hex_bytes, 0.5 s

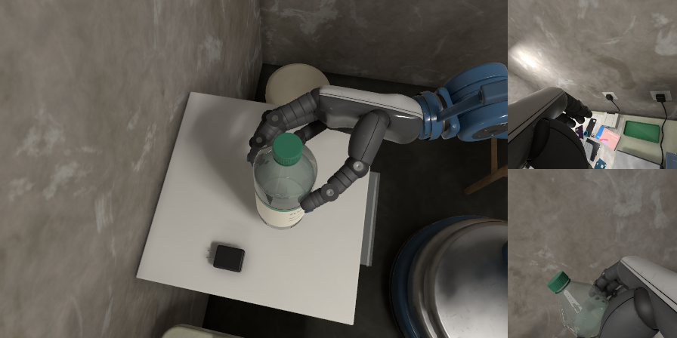R 23 461 143, -68 21 -70, -72 1 70, 75, tips 20 23 177, 29 119 178, 6 119 178, -18 119 173, -38 122 156. L -1 314 -370, 0 100 0, 83 0 55, 136, tips 21 15 175, 30 -148 177, 6 -149 178, -18 -150 173, -40 -147 146. Camera 1531, -5 95 32, 100 5 0

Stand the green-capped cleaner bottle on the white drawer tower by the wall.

831D558214617B68BB8F28008008008008008008008008008008008008008008007FF800800800800800000800800800800800800800800800800800800800800800
